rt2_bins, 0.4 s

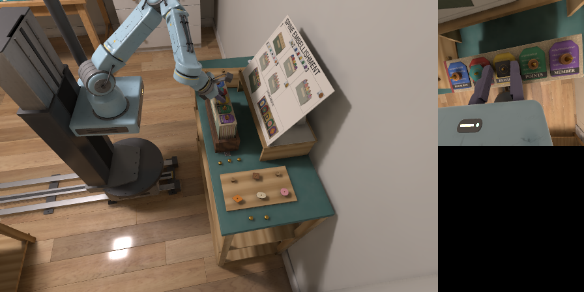R 560 -162 981, 64 6 -77, 9 -100 0, 32. Base. Camera 459 -832 1670, 8 55 -83, 99 -9 4

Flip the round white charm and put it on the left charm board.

0 129 127 139 128 128 128 142 128 128 128
